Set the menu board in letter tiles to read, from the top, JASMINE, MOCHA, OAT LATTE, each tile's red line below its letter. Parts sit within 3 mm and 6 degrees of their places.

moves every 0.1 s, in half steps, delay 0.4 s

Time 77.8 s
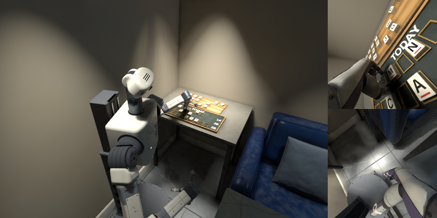C533 R522759413435562544572569507096t515488623i521606624m504606625r487607622l472604602e471713337 L546716595468592524444502417025t515481625i515427625m507455563r490458556l478458551e474703545

L580486537489506486500r500500502l500500502
L594494542488506484500r500500502l500500502
L600498545488508484500l501501502
L596504544489508483500m499500501r500500502
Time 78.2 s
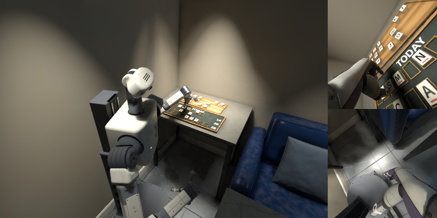C533 R522759413435562544572569507096t515488623i521606624m504606625r487607622l472604602e471714337 L553708598478596518440502420027t515483624i515424625m507457573r490460563l479460557e480701548

L590510541489508483500
L572520534489508483500m500500501
L553528526490506484500
L528532515492506486500
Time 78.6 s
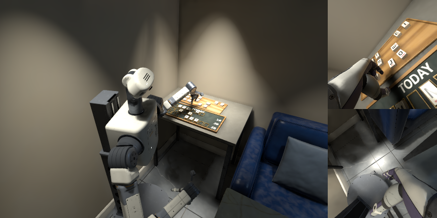C533 R522758413435562544572569507096t515488623i521606624m504606625r487607622l472604602e471714337 L573707607488599510437501423028t515483624i515424625m506456574r490460565l479461559e495695553

L510526504493504490500
L500518500497502494500
hold
hold
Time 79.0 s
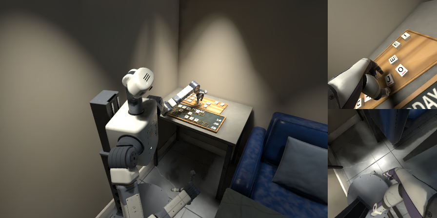C533 R522759413435562544572569507096t515488623i521606624m504606625r487607622l472604602e471714337 L584712612499600503433502425028t515483624i515424625m506456574r490460566l479461559e502693553

hold
hold
L499510499
L499520499t500495500i500506500
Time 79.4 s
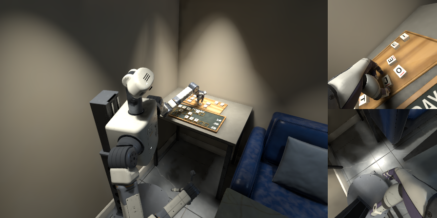C533 R522758413435562544572569507096t515488623i521606624m504606625r487607622l472604602e471714337 L585714612502600502433503426028t515483624i515424625m506456575r490460566l479461559e501695552

L500522500i500510500
L501512501500502500500t500495500i500505500
L500506500t500495500i500505500
Lt500497499i500503499
Lt501492498i501509498m500500497r500500498l500500498
L500498500t501487497i502515496r500500497l500500497
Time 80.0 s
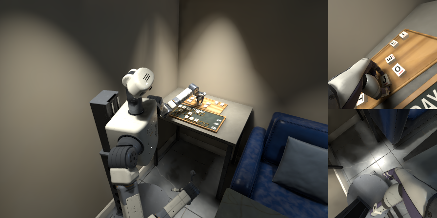C533 R522758413435562544572569507096t515488623i521606624m504606625r487607622l472604602e471714337 L585718612502600502433503426021t515479625i515430626m507456575r490460566l479461559e501696551

L500478500500498500500t501486497m500500497l501500497
L497456500500496500500m500500497r500500497l501499497
L483452500500496500500t501486497m500500497r500500497
L462464498500496500500m500500497l500500498
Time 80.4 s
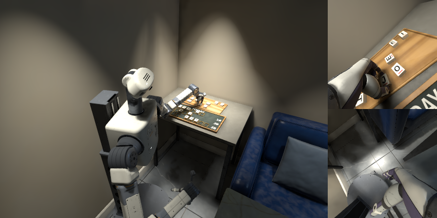C533 R522759413435562544572569507096t515488623i521606624m504606625r487607622l472604602e471714337 L584718612502600502432502427019t515478624i515431625m507456572r490460565l479461558e501696551

L439478495499494501500m500500497r500500497l500500498
L422484495499494501500
L410490496500494500500m500500497r500500497l500499498e439524486
L402492494500496500500
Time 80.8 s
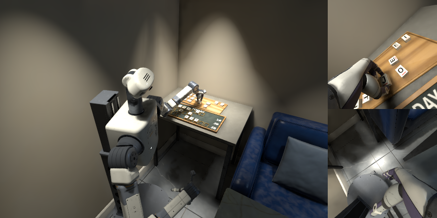C533 R522759413435562544572569507096t515488623i521606624m504606625r487607622l472604602e471714337 L581710612502600502434503425018t515477624i515432625m507456569r491460561l479460555e500695552

L400494494500496500500m500500497r499499498l500499498
L398496493499496501500
L400500494499494501500
L400502494499494501500m500499499r500499499l500499499
